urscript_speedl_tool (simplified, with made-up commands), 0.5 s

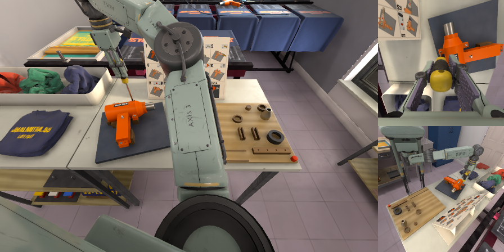R -264 305 545, 6 100 0, 2 0 -100, 30. Base. Head 20 50. Camera 536, 0 77 64, 100 0 0

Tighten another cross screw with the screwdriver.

speedl(in_tool([0.000, -0.003, -0.014, 0.07, 0.01, -1.13]), a=5)
rq_move(209)
set_base([0.000, 0.000, 0.000])
set_head([0.00, 0.00])
